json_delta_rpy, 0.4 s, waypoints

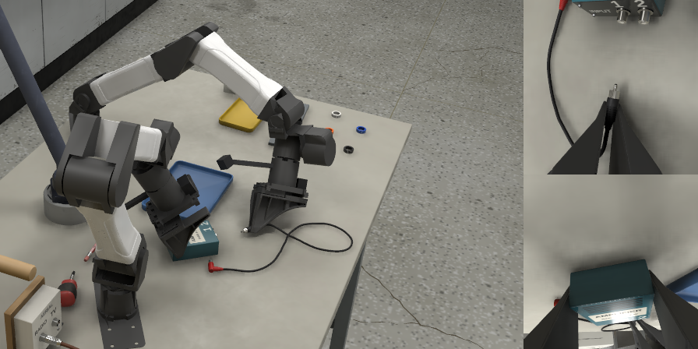R 180 -154 22, 51 5 -86, -10 99 0, 70. L 348 -122 18, -24 -55 -80, -8 83 -55, 10. Camera -81 -1447 1052, 26 80 -55, 96 -25 10

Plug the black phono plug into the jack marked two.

{"right": {"position": {"x": -0.1, "y": 0.0, "z": 0.0}, "rotation": {"roll": 0.0, "pitch": 0.1, "yaw": 0.1}, "grip": 0.79}, "left": {"position": {"x": -37.0, "y": 6.4, "z": -2.2}, "rotation": {"roll": 1.4, "pitch": 7.4, "yaw": -2.8}, "grip": 0.00}}
